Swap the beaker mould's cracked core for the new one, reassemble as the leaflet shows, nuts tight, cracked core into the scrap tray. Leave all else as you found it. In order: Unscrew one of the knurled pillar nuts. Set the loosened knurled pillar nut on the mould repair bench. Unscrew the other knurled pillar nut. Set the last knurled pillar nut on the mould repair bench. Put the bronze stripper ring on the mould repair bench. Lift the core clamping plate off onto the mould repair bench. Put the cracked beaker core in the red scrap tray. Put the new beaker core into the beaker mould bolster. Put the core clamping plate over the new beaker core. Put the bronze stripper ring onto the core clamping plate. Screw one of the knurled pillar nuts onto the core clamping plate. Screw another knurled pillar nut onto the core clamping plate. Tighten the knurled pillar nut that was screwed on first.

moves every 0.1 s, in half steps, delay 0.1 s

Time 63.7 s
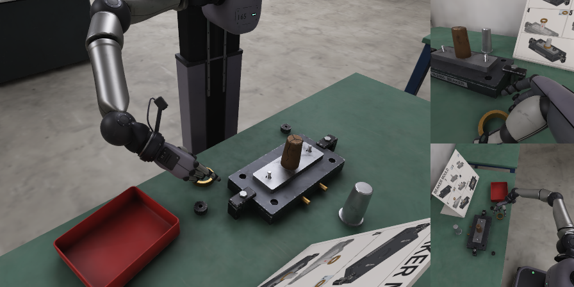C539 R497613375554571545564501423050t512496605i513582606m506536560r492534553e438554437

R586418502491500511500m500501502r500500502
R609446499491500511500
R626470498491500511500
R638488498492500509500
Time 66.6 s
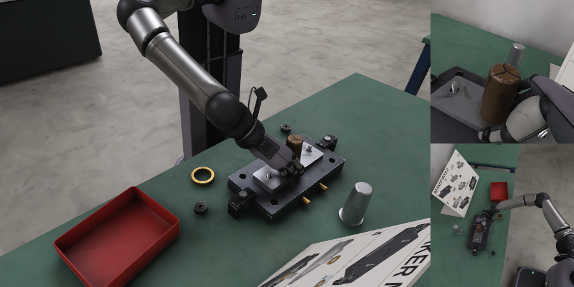C539 R541615376544582536564500423034t513507605i514571606m506537556r492534550e458550425

hold
R502496504m500500498r500500498
R502484504
R502470504
R502458504m500501499r500501499
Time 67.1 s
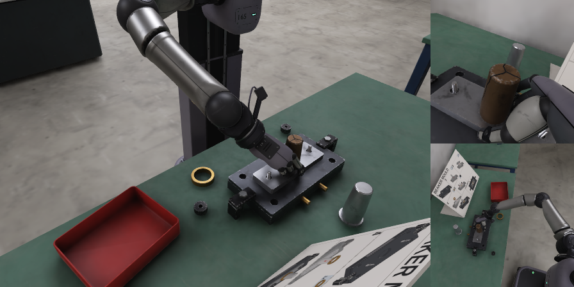C539 R541615376543582537564501423034t512507605i513571606m506537554r492534548e458550426

R502444504
R502434504
R501416503
R501394503t507536491r499501499e485462509
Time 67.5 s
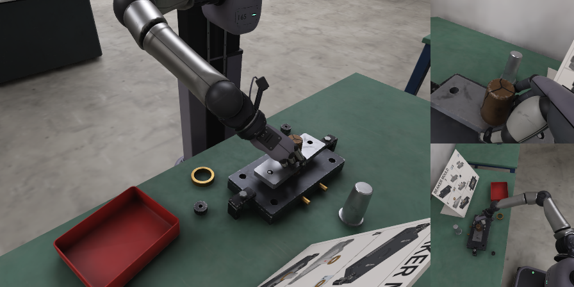C539 R542606376543582537564501423035t510507605i513571606m506538553r492535548e457545426

R496378507e477462514
R476390532e452466529
R451416559
R431456584
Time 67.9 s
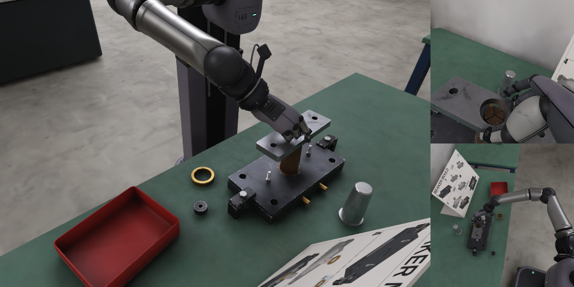C539 R539590379543583536564500423035t511507605i514571606m506538553r491536547e450540431

R422494595
R431538589
R443576577t507536491
R453604565
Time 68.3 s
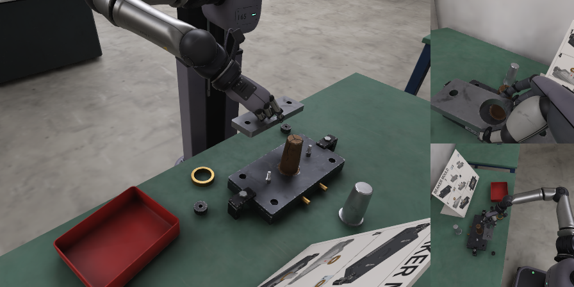C539 R527594393544583536564500423035t512507605i514571606m506538553r491536547e435545441

R458618556
R463614548
R469602539
R479578527
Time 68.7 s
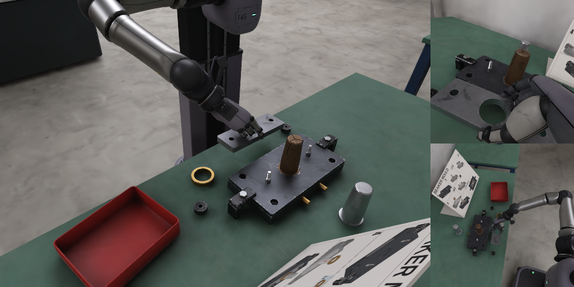C539 R521613401544582536564500423035t513507605i514571606m506538553r491536547e431551445

R488556516
R495538509
R497530505
R499518502
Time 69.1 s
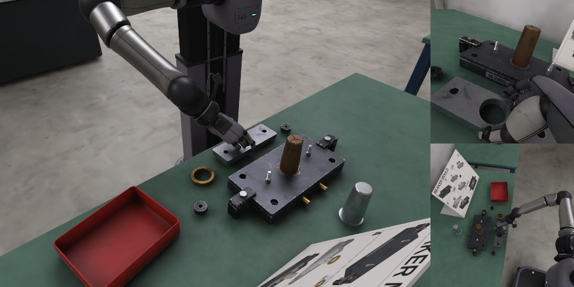C539 R519622403544582536564500423035t513507605i514571606m506538553r491536547e432551443

hold
hold
hold
R501498503
hold
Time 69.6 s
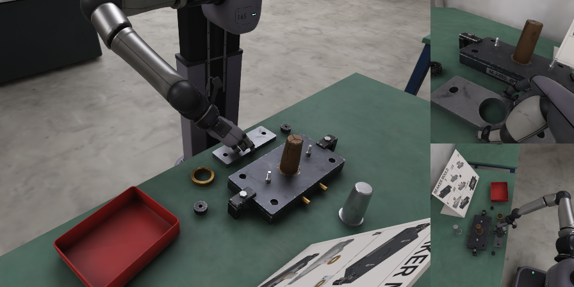C539 R519623403544582536564500423035t514507605i514571606m506538553r491536547e433551443

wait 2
R502500504t502519498i500482498
Rt500499500i500499500
Rt500498500i500501500
Rt501497500i501502500
Rt501497500i501503500
R502494501t500492499i500508500m500499502r500499502
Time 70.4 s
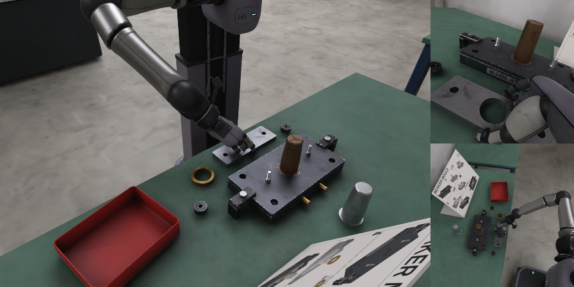C539 R519624403544582536564500423040t514504605i514574606m506538553r491536547e433551443

R502472497i499510500m500499505r500499504
R506446490500502500500t499496500i499505500m500498506r500500505
R511414479501504498500t499500500i499499499m500499506r501499505
R516392467502508497500m500500504r501499504
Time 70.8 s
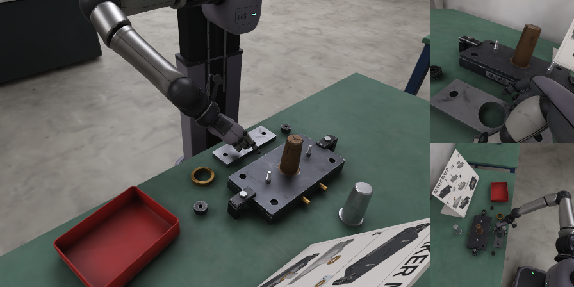C539 R519619402544582536564500423050t514497604i514582606m506536558r491535551e431551444

R521376459503508495500t499501500m500501503r500499503
R523376451505508496500r500500502
R530392436503510495500
R537418422503510495500r500500501
